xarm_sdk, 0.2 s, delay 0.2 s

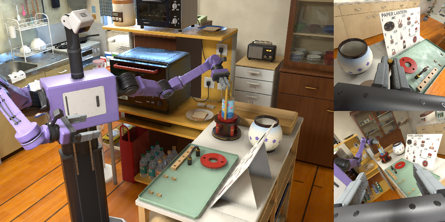R 545 -102 438, -17 97 -15, 96 13 -24, 94. L 227 764 320, 89 -19 -42, -21 -98 0, 11. Base. Camera 1677 -392 1000, -80 43 -41, 48 88 -2
right.set_servo_cartesian([544.8, -101.6, 437.6, -122.2, -73.3, 41.3])
right.set_gripper_position(850)
left.set_servo_cartesian([226.7, 763.8, 320.2, 179.8, -65.4, -12.1])
left.set_gripper_position(97)
base.move(0.0, 0.0, 0.0)

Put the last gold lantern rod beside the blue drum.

right.set_servo_cartesian([545.4, -100.7, 437.5, -122.2, -73.3, 41.2])
left.set_servo_cartesian([227.3, 764.8, 311.5, 180.1, -65.5, -12.5])
left.set_gripper_position(0)
